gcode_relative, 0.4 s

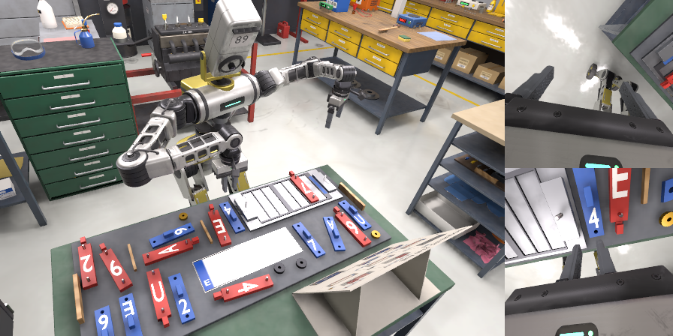R 314 -174 110, 1 1 -100, -25 -97 -1, 25. L 319 399 184, 0 0 -100, 24 -97 0, 110. Base. Camera 930 -695 860, -54 55 -63, 67 74 7

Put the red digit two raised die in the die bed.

T1 G91 G1 X-25.3 Y-110.6 Z0.6
